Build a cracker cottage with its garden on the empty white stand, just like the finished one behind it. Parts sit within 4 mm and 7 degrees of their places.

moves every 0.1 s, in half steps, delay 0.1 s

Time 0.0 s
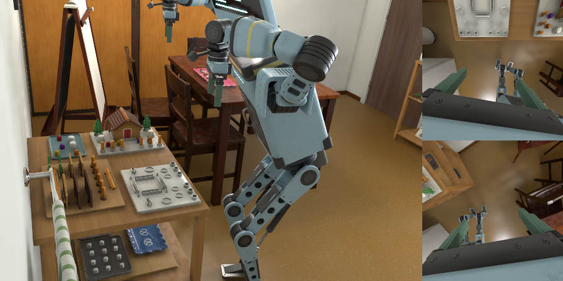C526 R459612724499600500483500599110e520573768 L514621562500600500482500598110e577570519

hold
B501501504
B505505514
B511510528
B516515542
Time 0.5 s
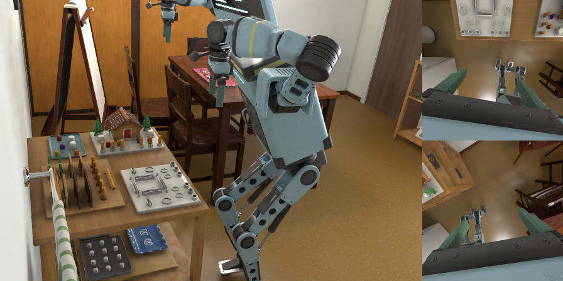C526 R457612720499600499480500598110e518573766 L516621559500600500480500598110e578570518

B520519553
B523522563
B525525569
B526527574
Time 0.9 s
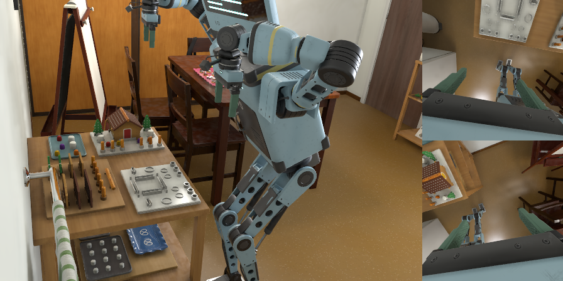C526 R439612688500600500464500593110e495573747 L524621540500600500464500593110e591570510

B526527575
B526526574
B525525569
B522522562
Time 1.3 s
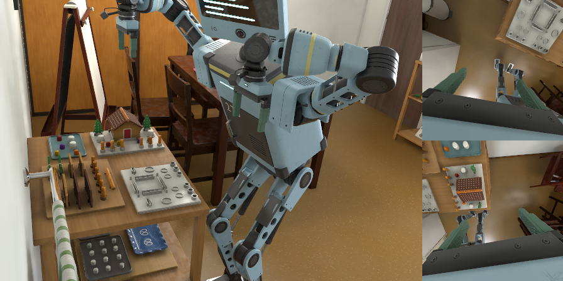C526 R425612642500600500444500583110e466573712 L541621516500600500444500583110e613570503

B519519552
B515514540
B510509527
B504504514
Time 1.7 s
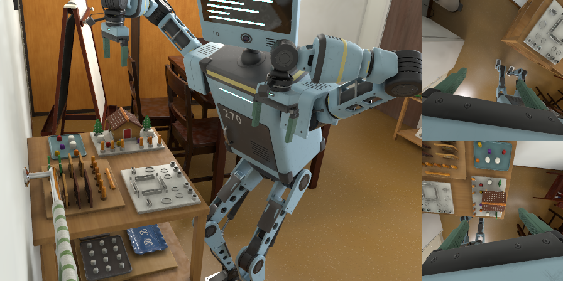C526 R422612611500600500433500574110e451573684 L554621503500600500433500574110e629570501

hold
hold
hold
hold
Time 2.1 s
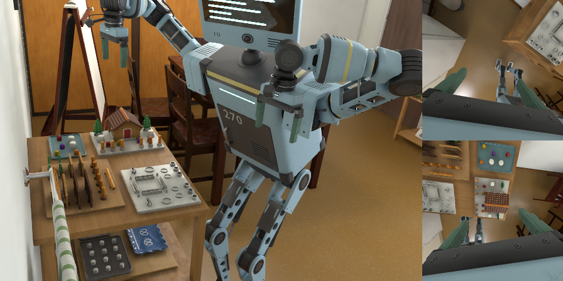C526 R422612610500600499432500573110e449573680 L556621503500600500432500573110e632570501

hold
hold
hold
hold
R498500502
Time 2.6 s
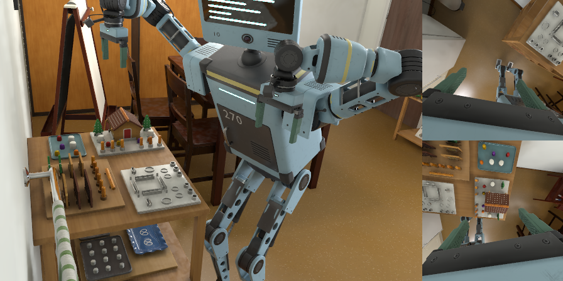C526 R422612609500600499432500573110e449573680 L556621503500600500432500573110e632570501

R497500506500502500500
R492500513498504500500
R488500518498506500500e504506516
R485500524496506499500e507506519
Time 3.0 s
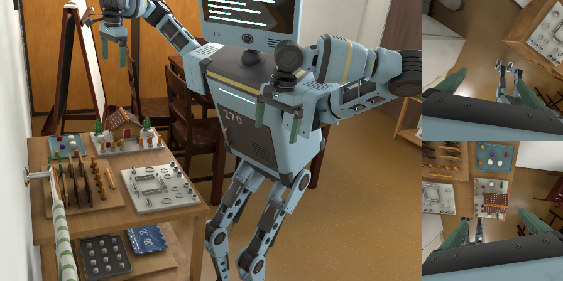C526 R421612611500600499433501575110e449574681 L556621503500600500432500573110e632570501

R484502530496508499500e509508525
R482504535496510499500e508514529
R479506539494512499500e508518531
R478508543494512497500e509522535
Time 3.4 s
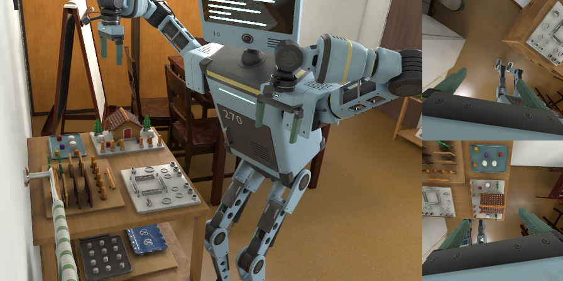C526 R417612618501600495438504579110e451576686 L556621503500600500432500573110e632570501

R478512547493512495500e509526537
R476516550491512495500e507530537
R477522552491512495500e507536539
R478526549491512493500e507540537
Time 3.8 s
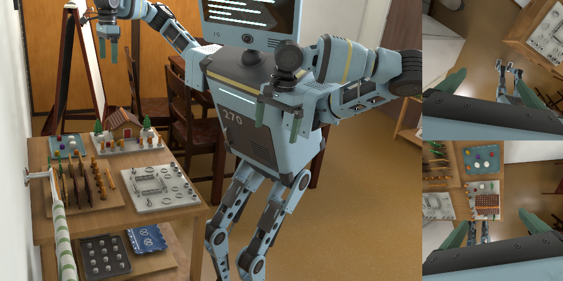C526 R412616628503599489446511583110e453582694 L556621503500600500432500573110e632570501

R480532547489512491500e505544536
R482538543489510491500e505548534
R483544539489508491500e502550530
R486552532488508489500e497558525
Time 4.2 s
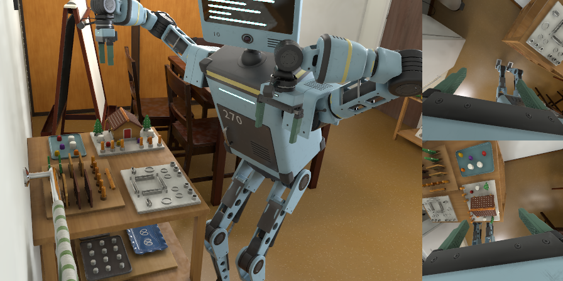C526 R408623637508598480454521586110e454591702 L556621503500600500432500573110e632570501

R487554522488506487500e492562519
R489560512490502485500
R492560501490498487500e486558504
R495564491490496487500e484562498
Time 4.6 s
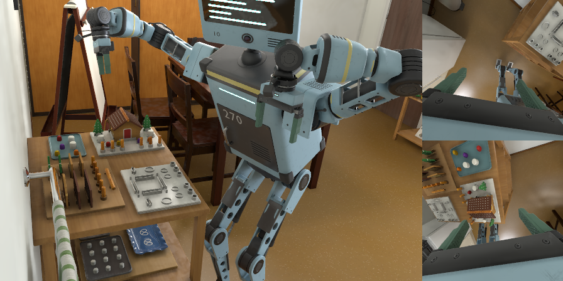C526 R406635641517594471459533585110e452604706 L556621503500600500432500573110e632570501

R495560478490494487500e479564491
R498558468490492489500e473556481
R502558457492488489500e473556477
R505554447495484491500e467554468
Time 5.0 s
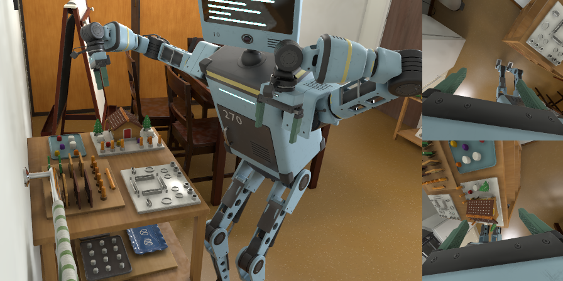C526 R405648636527590466458543580110e448617704 L556621503500600500432500573110e632570501

R504544439495482493500e466540460
R507538432497482494500e466532454
R511532432499480496500e467524452
R513526430502478500500e466518446
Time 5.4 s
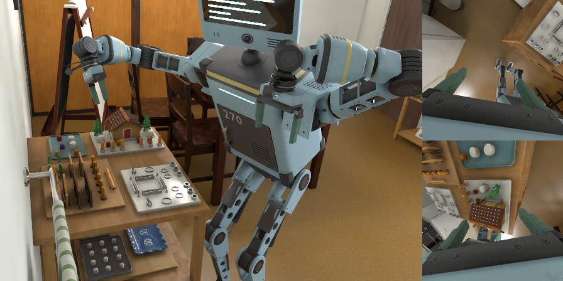C526 R407657622536588467450547573110e441627695 L556621503500600500432500573110e632570501

R509520430502480502500e466508442
R501514433504488503500e470498445
R495506436507494507500e473490447
R494502440510498511500e475484447
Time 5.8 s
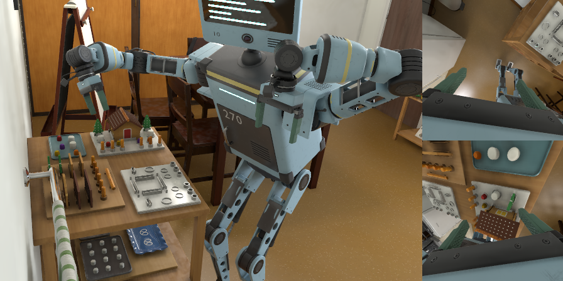C526 R408661608538589475441545567110e434629683 L556621503500600500432500573110e632570501

R495498444510498511500e477480447
R493492446510498513500e481472452
R492492453510498513500e484468454
R490488457510498515500e488466459
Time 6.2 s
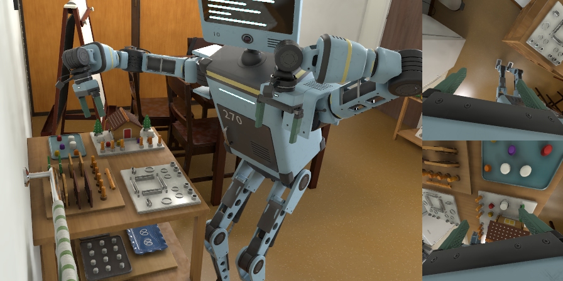C526 R407660596531594482436534569110e429624672 L556621503500600500432500573110e632570501

R491486463510500515500e491466461
R490484467510500517500e493464463
R486482472510500517500e495466466
R487480476510500515500e498466470
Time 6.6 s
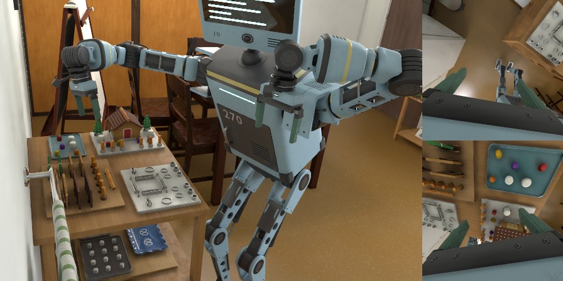C526 R404657588519598490432521571110e427617663 L556621503500600500432500573110e632570501

R487482482508502515500e499466474
R488480483508502515500e501466480
R488482487506502513500e500472482
R488484489506502511500e504476483
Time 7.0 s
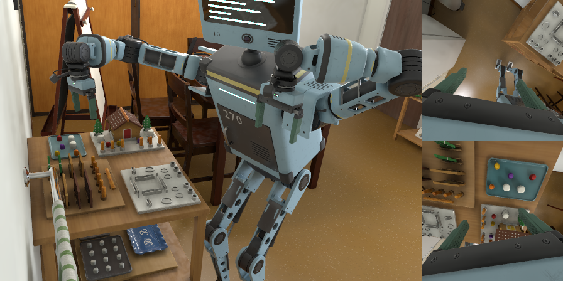C526 R402653584509600496431509572110e427610658 L556621503500600500432500573110e632570501

R489486493505502509500e502480486
R493488493503502508500e503482490
R494490497503502508500e503482494
R496492499
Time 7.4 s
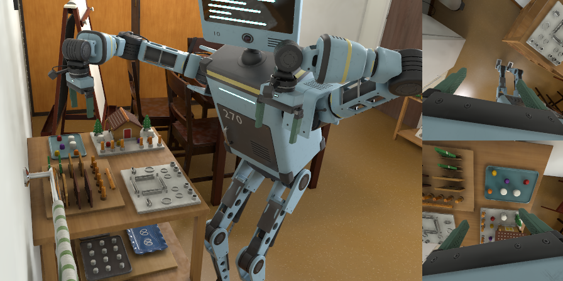C526 R399650583502600499432502574110e427605655 L556621503500600500432500573110e632570501

hold
R500500500
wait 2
R495500491500500502460
R487502482500500502460
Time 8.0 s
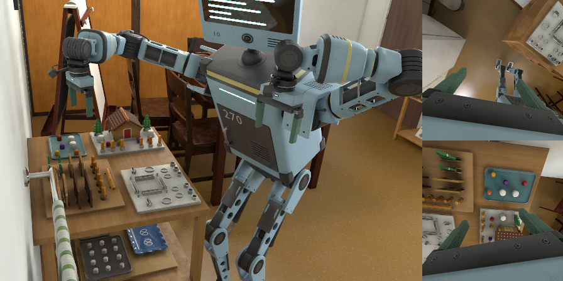C526 R399649582500600500432500574110e427604654 L556621503500600500432500573110e632570501

R480510472500500500460
R478524471500500500460
R483550476500500500460
R488574485500500500465
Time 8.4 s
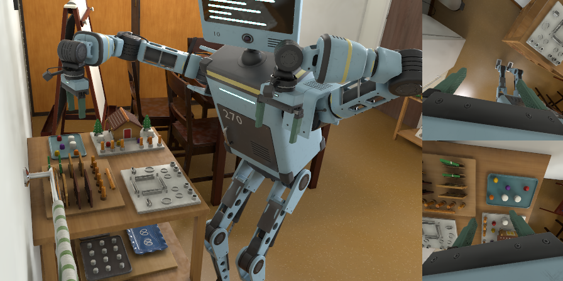C526 R395652577500600500432500574064e427604648 L556621503500600500432500573110e632570501

R493596495e494538497
R498606498500500502500e494538499
R500596500e496534503
R500572500
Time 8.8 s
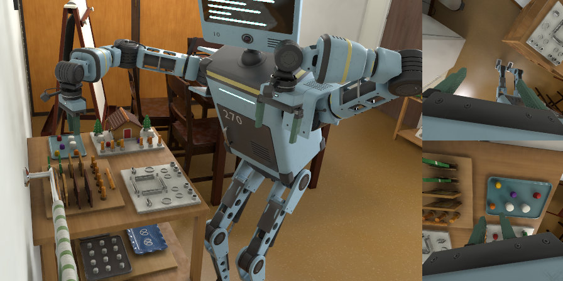C526 R394671575500600501432499574029e425612646 L556621503500600500432500573110e632570501

R500544500
R500522500
R500508498
R500502500
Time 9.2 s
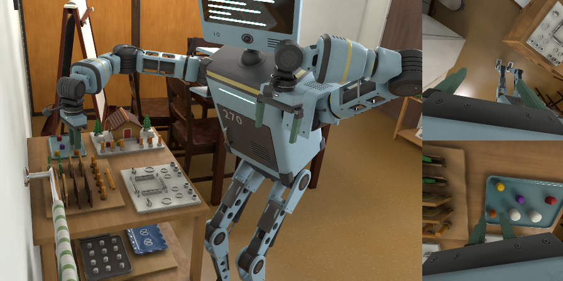C526 R394682575499600500432499573029e425616646 L556621503500600500432500573110e632570501

hold
hold
R500500500
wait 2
R502504502
R502510502
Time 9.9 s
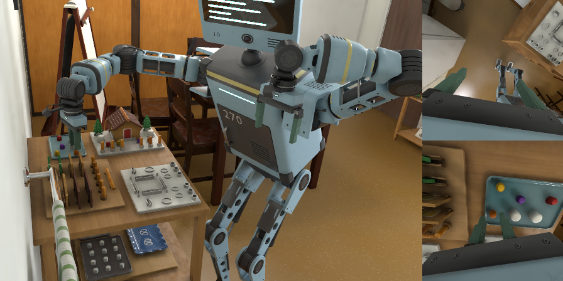C526 R394682575499600500432499573029e425616646 L556621503500600500432500573110e632570501

R502522502
R500530500
R500524500
R500514500
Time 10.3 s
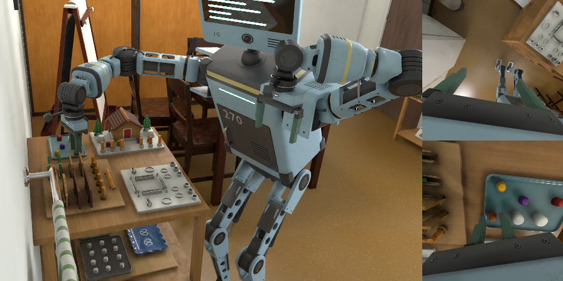C526 R394687576499600500432499573029e425618646 L556621503500600500432500573110e632570501

R500506500
hold
hold
R500500500500500500487
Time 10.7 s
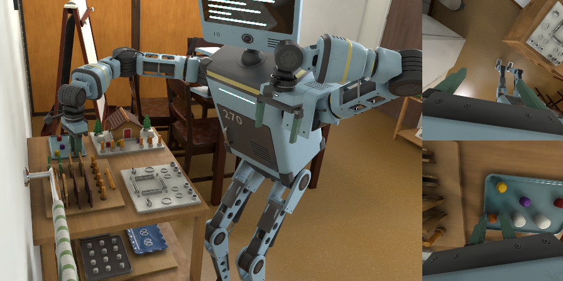C526 R394688576499600500432499573029e425619646 L556621503500600500432500573110e632570501

hold
hold
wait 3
R500488500
R504476499
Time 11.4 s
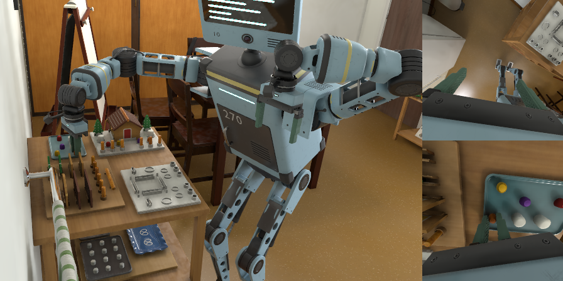C526 R394688576499600500432499573017e425619646 L556621503500600500432500573110e632570501

R520468495
R539468491e501480506
R566474483e501480504
R594484475e502482502
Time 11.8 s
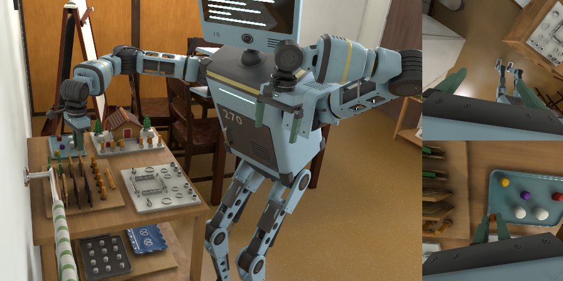C526 R399682575499600500432499573017e425616647 L556621503500600500432500573110e632570501

R615494470
R627496467
R633506468
R632498464500500500500e502488457
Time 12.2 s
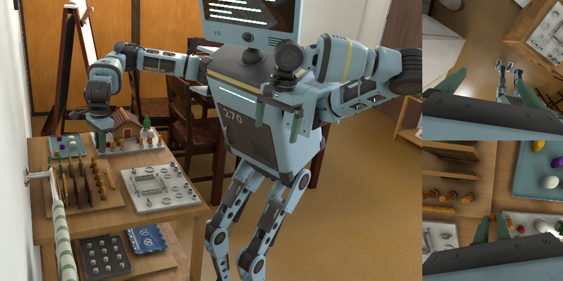C526 R422680569499600500432500573017e425614645 L556621503500600500432500573110e632569501

R634498464e506484441
R635500466e509490432
R631498466e514490425
R621502470500500500500
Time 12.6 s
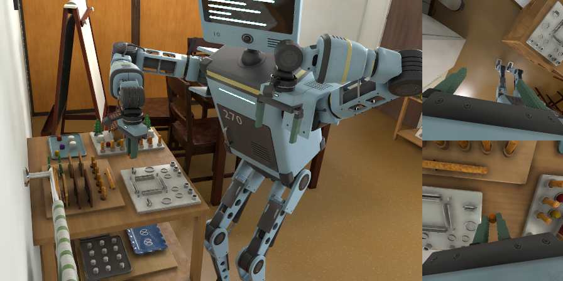C526 R451680562499600500432499573017e426611634 L556621503500600500432500573110e632570501

R599504473
R576514480
R547512488
R524508495
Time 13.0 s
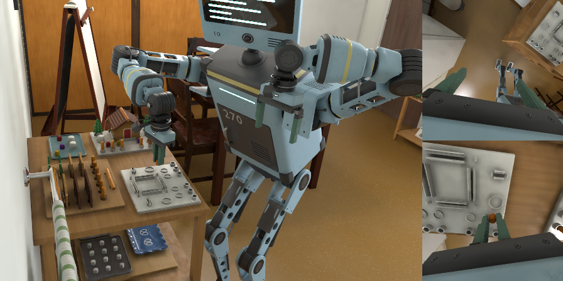C526 R473681556499600500432499573017e430611619 L556621503500600500432500573110e632570501

hold
hold
hold
hold
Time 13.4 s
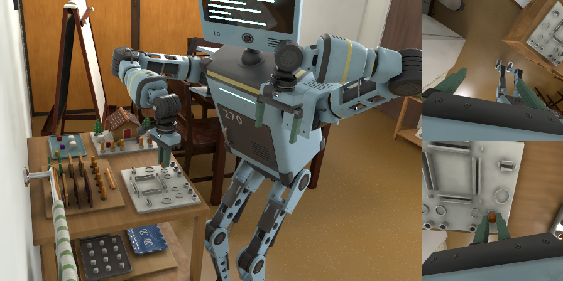C526 R476682556499600500432500573017e431612617 L556621503500600500432500573110e632570501

hold
R502504498500500498500
R504510497
R504518497
R502522500
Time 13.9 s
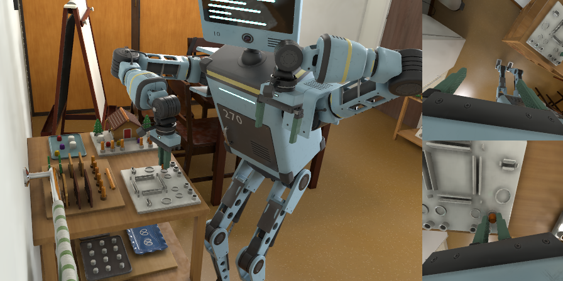C526 R476684555500600500432500573017e431613616 L556621503500600500432500573110e632570501

R500516500
hold
R500502500
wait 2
R500502500500500500512
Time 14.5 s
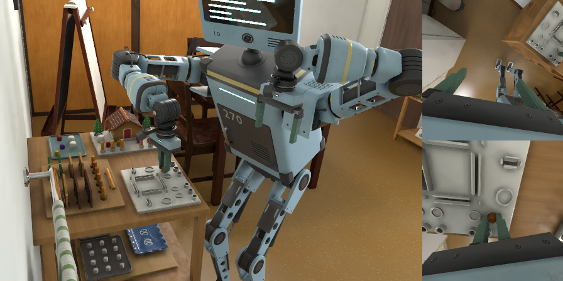C526 R476686555500600500432500573017e431614616 L556621503500600500432500573110e632570501

hold
hold
hold
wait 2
R498490500
